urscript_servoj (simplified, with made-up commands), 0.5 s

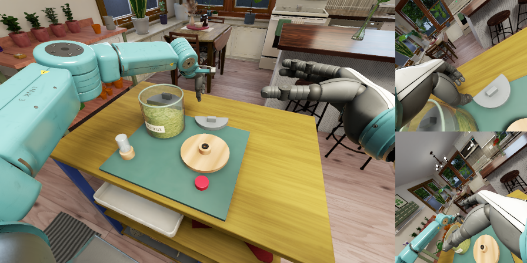R joints 55 26 -41 140 -152 68 -52, 400 26 406, 14 99 -7, 99 -15 -3, 96, tips 15 -12 123, 21 106 124, 4 106 125. L joints 99 35 -105 63 -107 51 -126, 672 288 167, 5 -9 -99, -97 -26 -3, 37, tips 15 -21 125, 21 -73 126, 4 -73 126. Torso joints 450. Camera 104 35 532, 67 31 -67, 42 -91 0
right: servoj([0.9584, 0.4476, -0.7124, 2.4436, -2.6551, 1.1946, -0.9132])
right: rq_move(0)
right: set_thumb([0.015, -0.012, 0.123])
right: set_index([0.021, 0.106, 0.124])
right: set_middle([0.004, 0.106, 0.125])
left: servoj([1.7205, 0.6116, -1.8346, 1.0981, -1.8659, 0.8980, -2.1919])
left: rq_move(157)
left: set_thumb([0.015, -0.021, 0.125])
left: set_index([0.021, -0.073, 0.126])
left: set_middle([0.004, -0.073, 0.126])
set_torso([0.450])

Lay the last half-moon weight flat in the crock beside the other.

left: servoj([1.5732, 0.4750, -1.7981, 0.9196, -1.8375, 0.7974, -2.0793])
left: rq_move(155)
left: set_thumb([0.016, -0.021, 0.125])
left: set_middle([0.005, -0.073, 0.126])
